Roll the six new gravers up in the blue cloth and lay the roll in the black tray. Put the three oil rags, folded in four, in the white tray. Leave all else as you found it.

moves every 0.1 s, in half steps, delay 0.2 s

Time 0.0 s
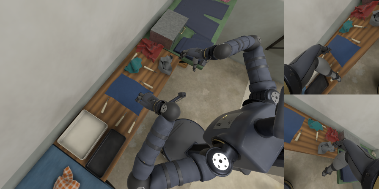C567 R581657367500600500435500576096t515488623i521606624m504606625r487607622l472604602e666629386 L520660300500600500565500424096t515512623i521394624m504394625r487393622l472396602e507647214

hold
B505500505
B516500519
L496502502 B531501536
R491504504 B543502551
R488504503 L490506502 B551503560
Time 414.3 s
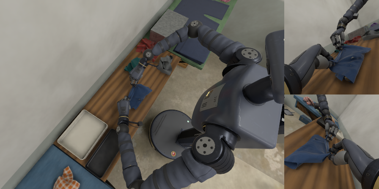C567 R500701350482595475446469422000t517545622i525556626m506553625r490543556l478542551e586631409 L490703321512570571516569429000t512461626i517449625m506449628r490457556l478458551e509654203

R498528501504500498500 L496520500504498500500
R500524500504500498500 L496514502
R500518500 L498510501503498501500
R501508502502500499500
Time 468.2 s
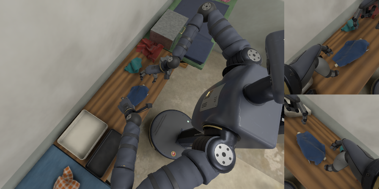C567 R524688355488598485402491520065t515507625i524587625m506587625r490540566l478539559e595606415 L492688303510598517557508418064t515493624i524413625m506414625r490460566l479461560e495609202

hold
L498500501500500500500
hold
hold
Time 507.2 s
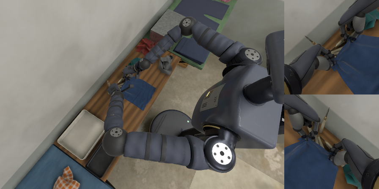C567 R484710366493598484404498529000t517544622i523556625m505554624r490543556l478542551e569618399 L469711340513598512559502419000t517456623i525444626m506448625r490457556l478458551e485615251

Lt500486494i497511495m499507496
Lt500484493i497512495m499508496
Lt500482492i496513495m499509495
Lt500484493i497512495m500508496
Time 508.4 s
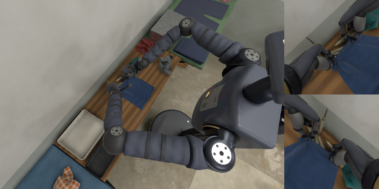C567 R483711366493598484404497529000t517544622i523556625m505554624r490543556l478542551e569618399 L468711341513598512559502419000t517456623i524444626m506449624r490457556l478458551e485616252

R516476487 L519476488t501483492m499508495
R527460477t500511495i499492497m500494497 L525458478t499489496i498510496m499505497
R529452477t499505499i499495499m501497499 L528450475t499492497i498509497m499504498
R525448478t499504499m501498499 L527448477
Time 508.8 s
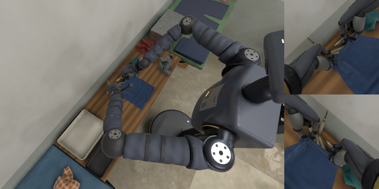C567 R486706364493598484404498529000t517544622i524556625m505554624r490543556l478542551e571615401 L471706338513598512559502419000t518456623i524444626m506449625r490457556l478458551e485614246

R524448479499500498500m500497499e509456507 L522448480
R520446481t499506498m500496498e509452505 L521448482t499490496i497510496m499505497
R520446481t499507498i499494498e511458506 L521446482
R521446478t499506498e510460502 L522446480t499493497i498508497m500504498
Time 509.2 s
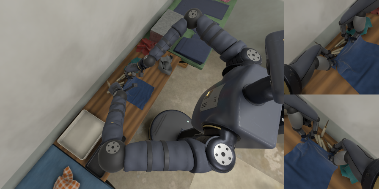C567 R492694359493598484404498529000t517543623i523555626m506554625r490543556l478542551e574607403 L476694334513598512559502419000t518456623i525444626m506448625r490457556l478458551e485607238

R521444478 L524446479
R524446479t499507498 L524446479e507472466
R524446479 L524444479t499492497e508478462
R525444476 L525444476
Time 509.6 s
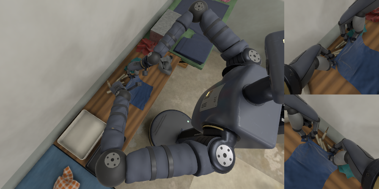C567 R497682355493598484404498530000t517543623i524555626m506554625r490543556l478542551e577598404 L481682329513598512559502419000t518457623i525445626m506449625r490457556l478458551e486600231

R525440476m499495498 L525440476
R527438477 L525438478
R527438476e517452495 L527438477t499491497i497509497
R527442476499500498500 L528442475497500499500t499492497i497508497
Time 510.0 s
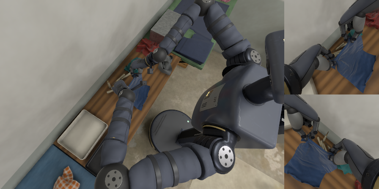C567 R503667349493598484404498529000t517544624i524556626m506554625r490543556l478542551e581590405 L488667323513598512559502419000t518457623i525445626m507449625r490457556l478458551e489594223

R528448475i499493498m500495498 L528448475t499489496i497509496m499505497
R529454472 L530454474t499487495i497511496m499506497e517474473
R532464473499500498500 L532464473499500498500t499492497i498508497m500504498
R536476472t499508497m500495498 L536476472m500503498
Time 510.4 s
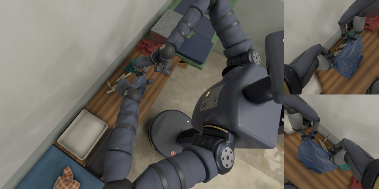C567 R509657344493598484405498530000t517543624i524555626m506554625r490543556l478542551e584581403 L493657318513599511559502419000t517456623i524444626m506449624r490457556l478458551e493588215

R539490468500500496500 L539488470497502497500
R544498466e498484490 L544498466
R551502461498500496500e495484489 L551504463497500497500
R553506460498500496500e492490491 L553506462497500497500
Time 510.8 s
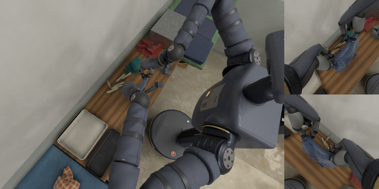C567 R518654337495599484405500530000t517543624i524555626m506554626r490543556l478542551e585577402 L502654311514599510558500419000t517456623i524444626m506448624r490457556l478458551e496587209

R545510468498500496500e490496491 L544508470497500497500
R533520480 L533520480
R520542487 L520544487
R512562493499498498500 L512562493e488524512
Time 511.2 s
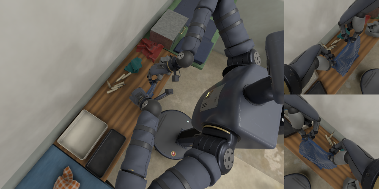C567 R528656330497598483405502530000t517543624i524555626m506554626r490543556l478542551e582576400 L513656304516598508559497419000t517456623i524444626m506448624r490457556l478458551e497589205

R504566498 L506566498
R502564499 L502564499
R502564499e472546497 L502562499e485548511
R500564500e474544496 L500562500e490558507
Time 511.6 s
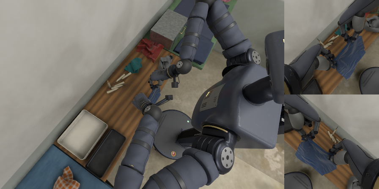C567 R529670329498598482404503529000t517543624i524555626m506554626r490543556l478542551e576587400 L514670304516598508559497419000t517456623i524444626m506448624r490457556l478458551e494596208

R500560500 L500560500
R498558501 L496558500
R492554506502500504500 L492556506503500503500
R486554513504500509500e488546498 L485554511507500506500
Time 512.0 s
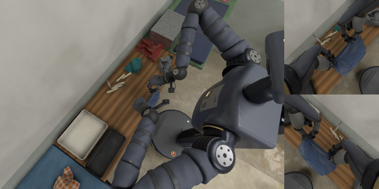C567 R529684329498598482404503529000t517543624i524555626m506554626r490543556l478542551e571597400 L514684304516598508559497419000t517456623i524444626m506448624r490457556l478458551e492607210

R473550518504500515500e494548501 L472550516513500510500i498509497m500504498
R462544523506500519500e496546502 L461544521515500511500i498508497
R459536526506502519500t499509496i498493497m500494497 L456534523518500512500t499491497i498509497m500505498
R456526530506500519500 L453524527518500512500t499489495i498510496m499506497
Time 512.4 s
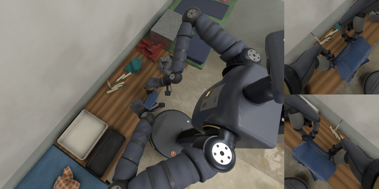C567 R523695333488598486405492529000t517543624i524555626m506554626r490543556l478542551e570608400 L508695307510598516558507419000t517456623i524444626m506448624r490457556l478458551e491616211

R450516535506500519500e522550517 L448516531516500513500t500486495i497512496m499507497
R444510537507500521500t499509497e522546517 L443510535516500513500t499489495i497510496m499506497
R443508540507500521500t500512496i498492497m499493497e512530508 L441508536518500512500t499491497i498509497m500504498e501526508
R445506534503500518500t499509497i498494498m499495498e514532507 L444506533517498510500t499492497i498508497e501524508
